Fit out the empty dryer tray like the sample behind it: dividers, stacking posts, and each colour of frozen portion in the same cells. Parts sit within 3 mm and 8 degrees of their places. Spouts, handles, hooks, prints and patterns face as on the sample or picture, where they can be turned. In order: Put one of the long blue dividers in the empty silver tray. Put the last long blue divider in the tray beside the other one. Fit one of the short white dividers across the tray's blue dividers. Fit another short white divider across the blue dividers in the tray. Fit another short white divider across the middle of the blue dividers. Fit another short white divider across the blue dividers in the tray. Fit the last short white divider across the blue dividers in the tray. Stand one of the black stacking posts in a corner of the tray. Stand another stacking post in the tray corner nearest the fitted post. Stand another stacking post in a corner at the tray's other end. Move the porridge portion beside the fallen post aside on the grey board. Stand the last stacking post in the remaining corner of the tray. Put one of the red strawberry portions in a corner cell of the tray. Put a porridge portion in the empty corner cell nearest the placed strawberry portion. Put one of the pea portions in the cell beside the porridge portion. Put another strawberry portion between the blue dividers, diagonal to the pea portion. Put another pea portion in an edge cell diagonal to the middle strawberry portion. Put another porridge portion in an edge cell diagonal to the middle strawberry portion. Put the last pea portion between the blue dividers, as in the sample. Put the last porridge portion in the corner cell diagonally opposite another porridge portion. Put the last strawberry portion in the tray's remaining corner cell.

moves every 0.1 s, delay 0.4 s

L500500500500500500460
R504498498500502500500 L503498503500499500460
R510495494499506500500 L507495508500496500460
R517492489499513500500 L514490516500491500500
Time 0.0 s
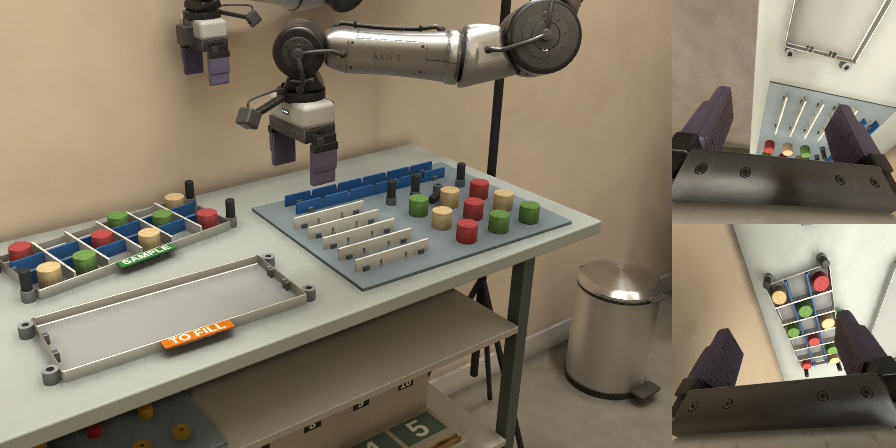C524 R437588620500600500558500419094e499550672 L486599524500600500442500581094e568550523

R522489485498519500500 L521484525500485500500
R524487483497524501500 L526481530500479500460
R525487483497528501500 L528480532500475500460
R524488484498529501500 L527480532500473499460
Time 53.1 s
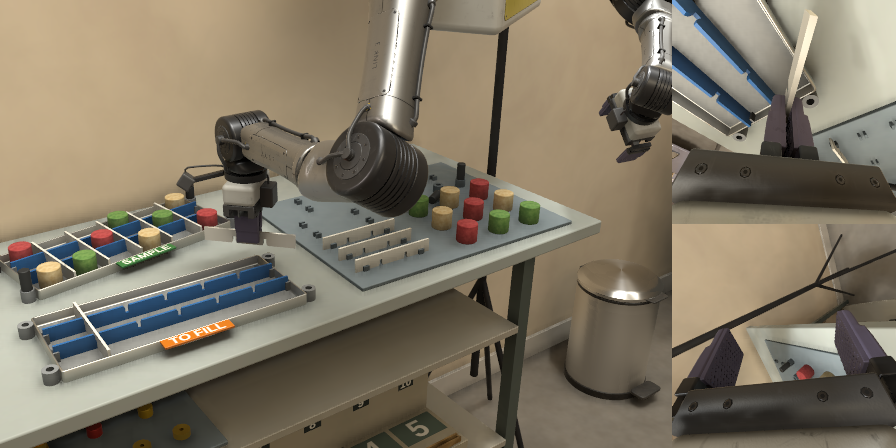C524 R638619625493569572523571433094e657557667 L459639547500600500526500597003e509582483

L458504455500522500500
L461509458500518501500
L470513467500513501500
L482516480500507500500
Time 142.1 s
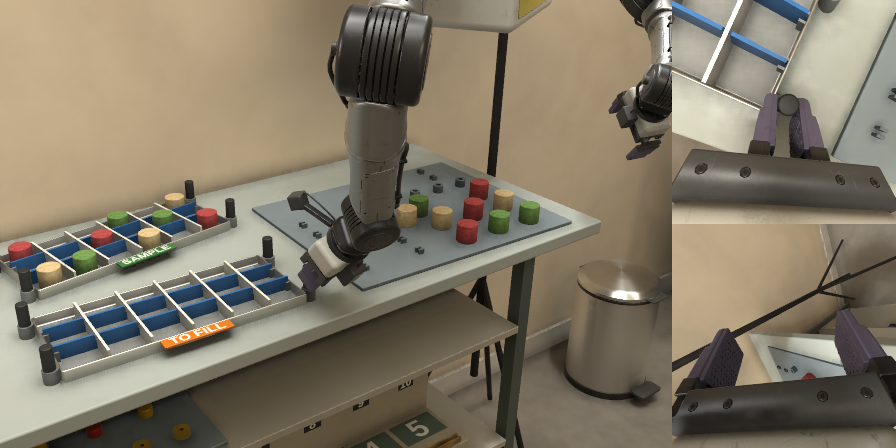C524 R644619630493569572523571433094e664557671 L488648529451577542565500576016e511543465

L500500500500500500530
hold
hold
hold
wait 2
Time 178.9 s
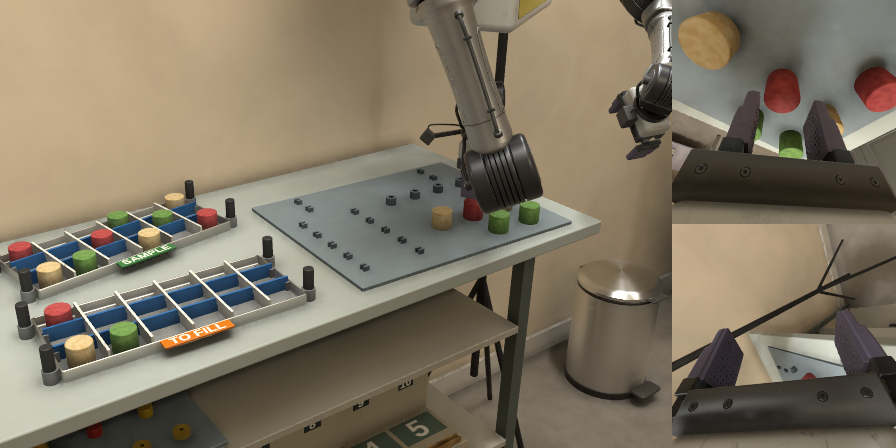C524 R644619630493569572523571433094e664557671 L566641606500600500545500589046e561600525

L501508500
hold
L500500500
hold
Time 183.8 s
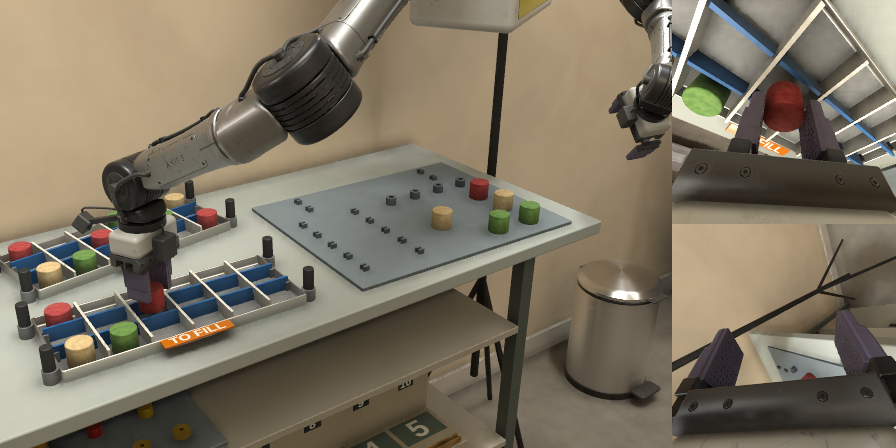C524 R644619630493569572523571433094e664557671 L428644511500600500545500589037e490556478

hold
hold
L500501500500500500510
L500501500500500500509
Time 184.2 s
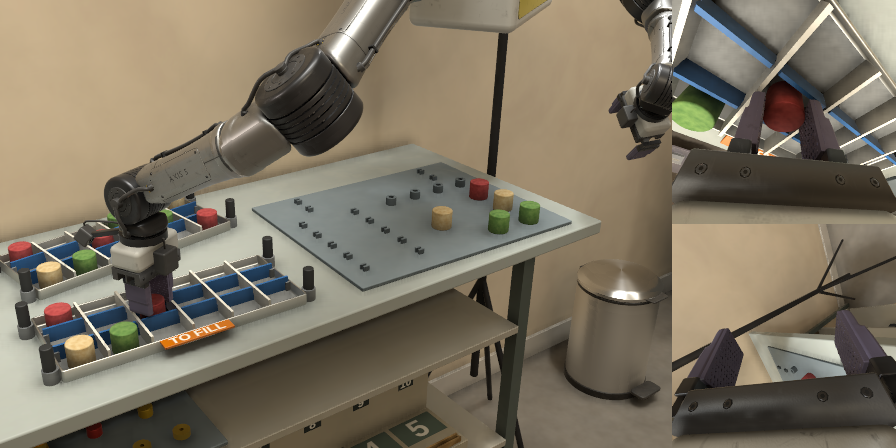C524 R644619630493569572523571433094e664557671 L428649511500600500545500589037e490560480

hold
hold
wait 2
L500494500
L500486500
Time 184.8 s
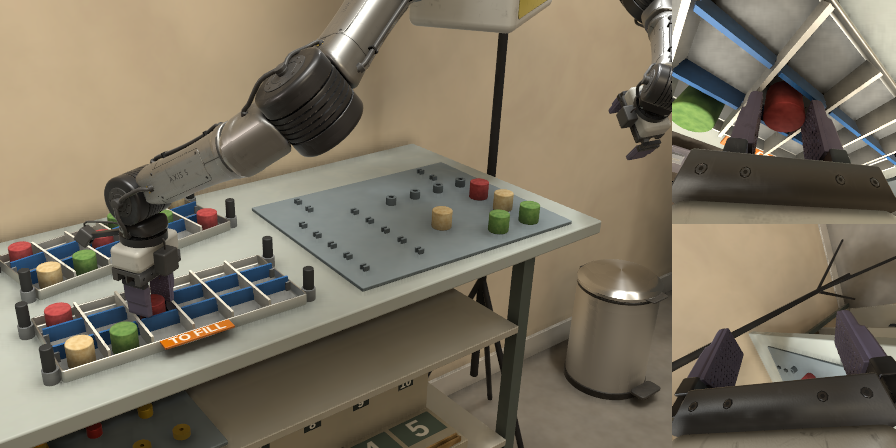C524 R644619630493569572523571433094e664557671 L428649511500600500545500589046e490560480

L509480504
L525478514
L541482522
L551490528
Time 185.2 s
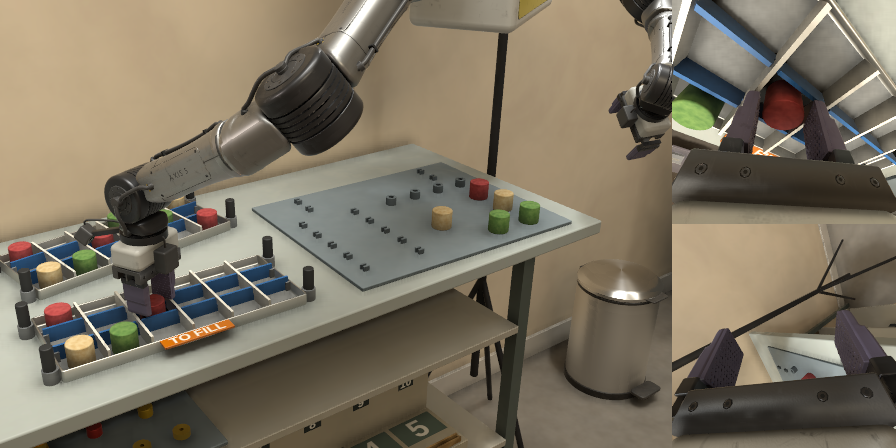C524 R644619630493569572523571434094e664557671 L428647511500600500545500589046e490560480

L556496531
L557499531
L557500531
L557500531
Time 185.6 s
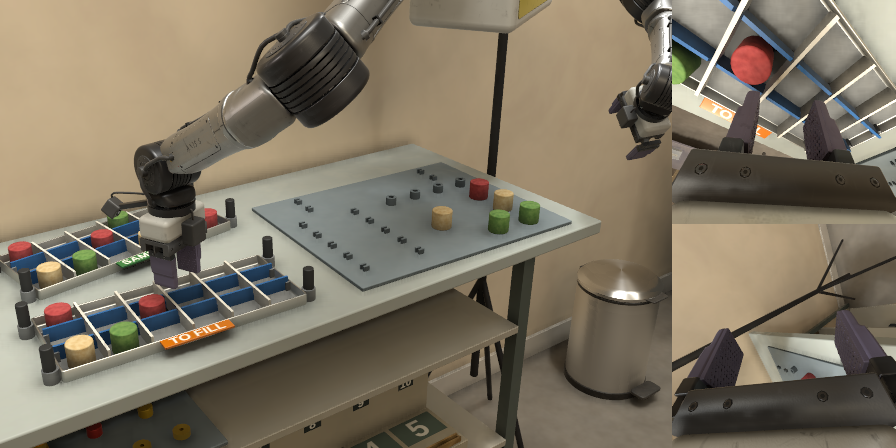C524 R644619630493569572523571433094e664557671 L440639518499600500545500589046e492549474

L557500532
L556501531e527528503
L556501531
L557500531
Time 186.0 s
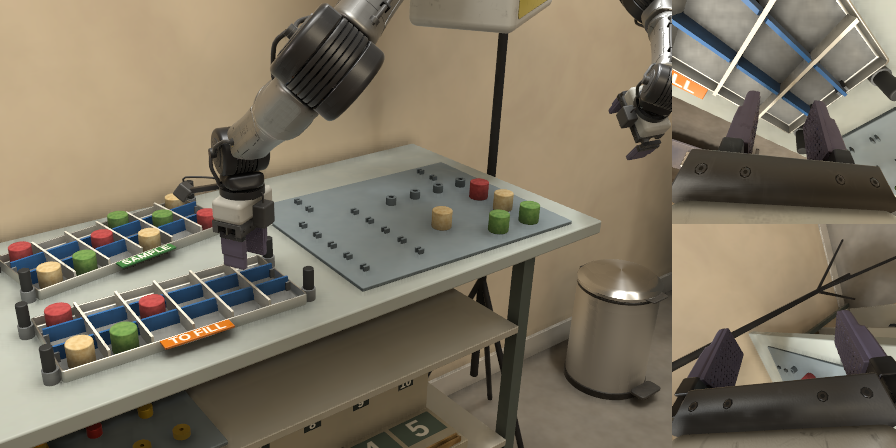C524 R644619630493569572523571433094e664557671 L468638533499600500545500589046e498548471

L556500531
L556500531
L557500531
L556500531
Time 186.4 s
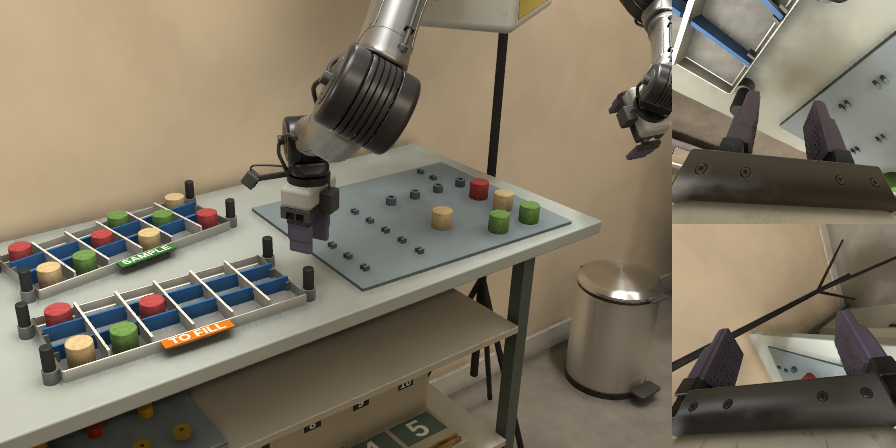C524 R644619630493569572523571434094e664557671 L490638545500600500545500589046e507557472

L556500531
L556500531
L557501531
L556501531
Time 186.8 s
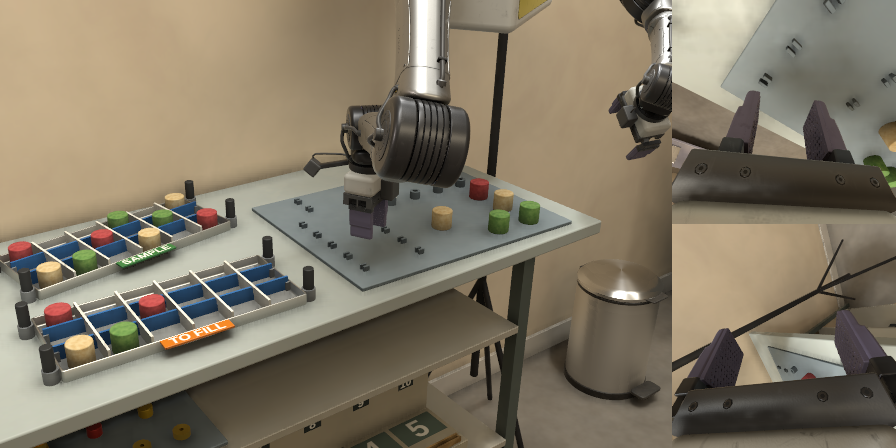C524 R644619630493569572523571434094e664557671 L515638558500600500545500589046e524572478

L556500531e542512529
L556500531e540508529
L554501530e539505529
L552503528e536503528
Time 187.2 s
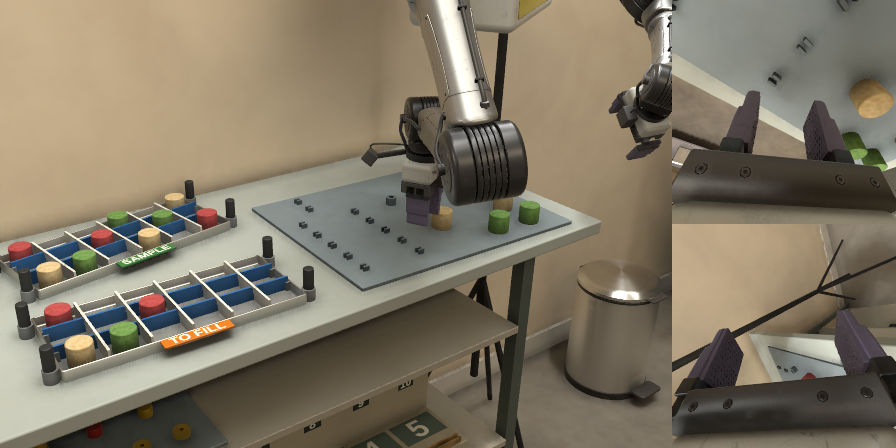C524 R644619630493569572523571434094e664557671 L540639572500600500545500589046e545583489

L543505523e527501523
L529507516
L515506508
hold
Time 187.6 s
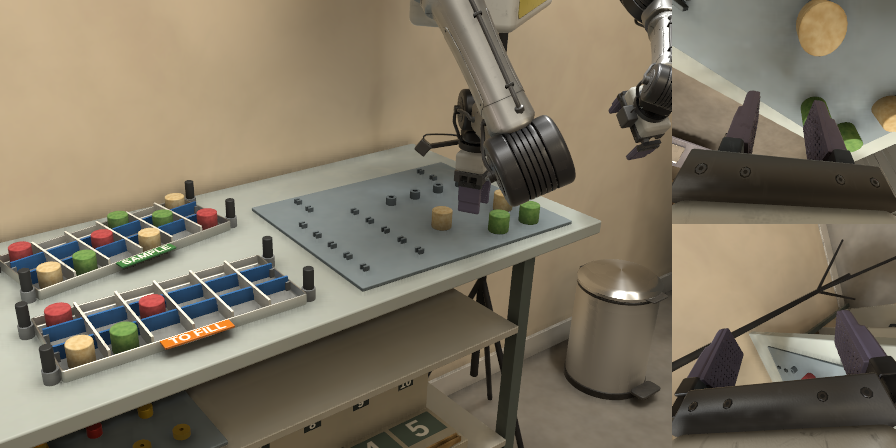C524 R644619630493569572523571434094e664557671 L564639585500600500545500589046e564587502

hold
hold
hold
L499507500
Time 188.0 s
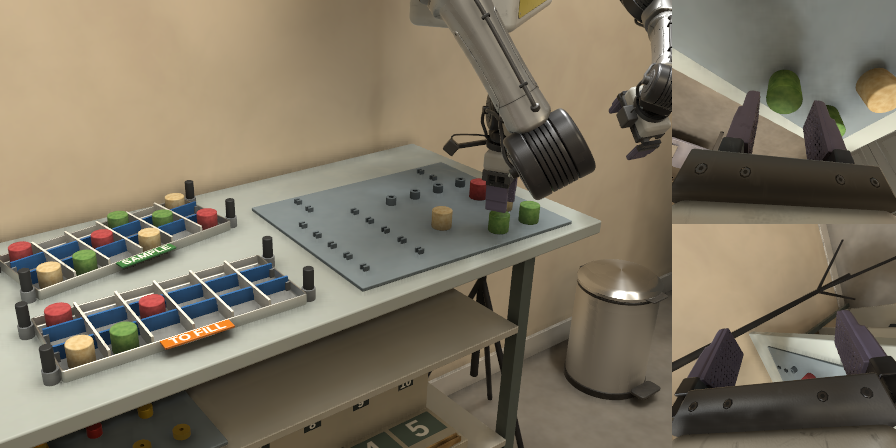C524 R644619630493569572523571433094e664557671 L575641591500600500545500589046e572587509

L499513500
L500515500
L500514500
L500509500
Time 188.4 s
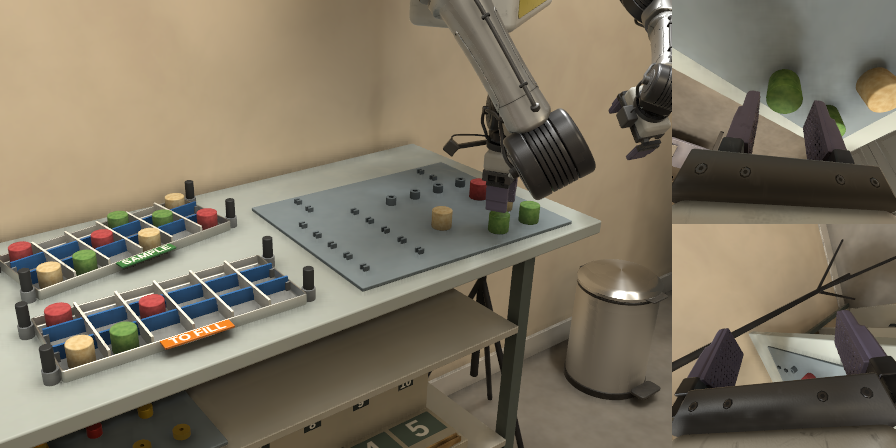C524 R644619630493569572523571433094e664557671 L575642591500600500545500589046e572587509

hold
hold
hold
L500500500500500500488
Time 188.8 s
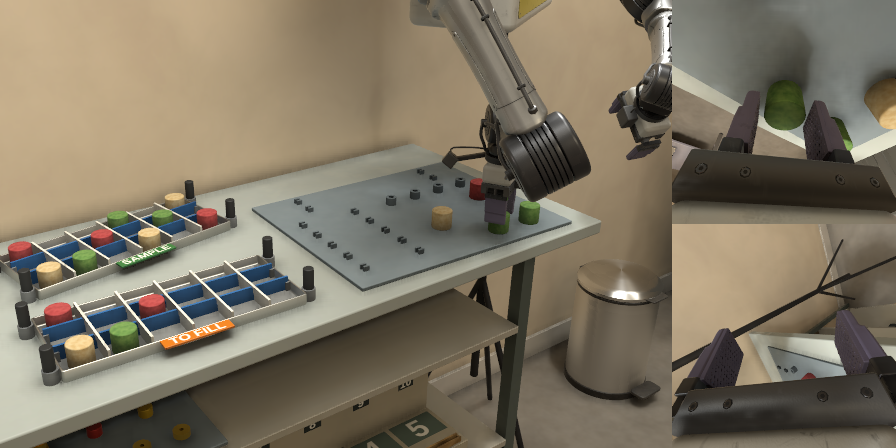C524 R644619630493569572523571433094e664557671 L575648591500600500545500589046e571588510

hold
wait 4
L499495500
L496487499500500500496
L485482493
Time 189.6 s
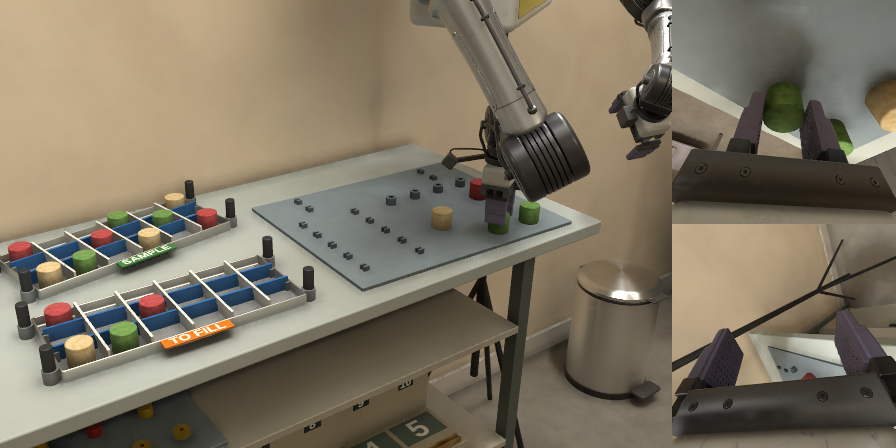C524 R644619630493569572523571433094e664557671 L575648591500600500545500589038e571588510

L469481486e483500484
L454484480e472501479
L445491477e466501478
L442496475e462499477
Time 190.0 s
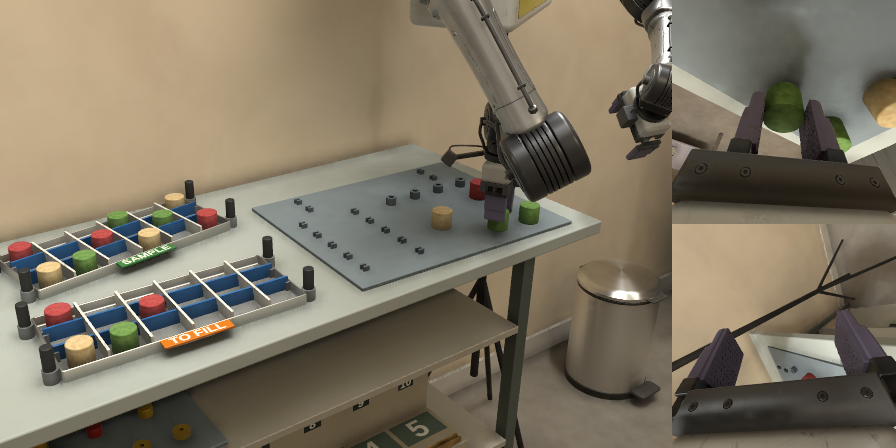C524 R644619630493569572523571433094e664557671 L574645590500600500545500589037e571588509

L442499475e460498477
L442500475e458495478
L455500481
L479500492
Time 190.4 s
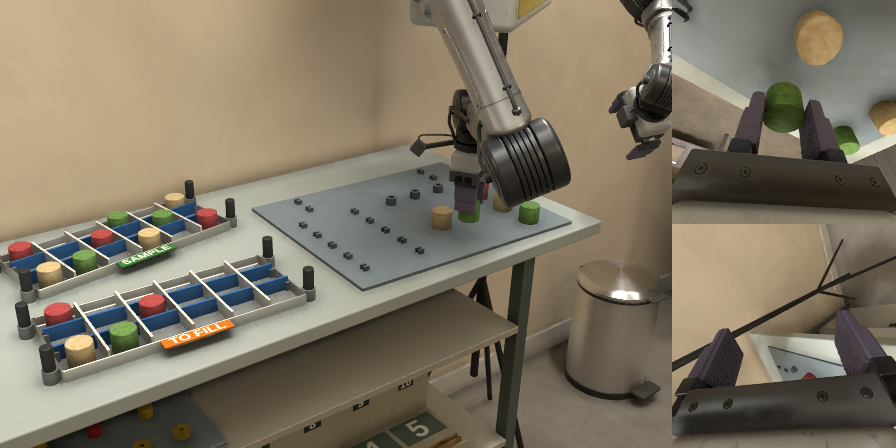C524 R644619630493569572523571433094e664557671 L556639583500600500545500589037e560588501

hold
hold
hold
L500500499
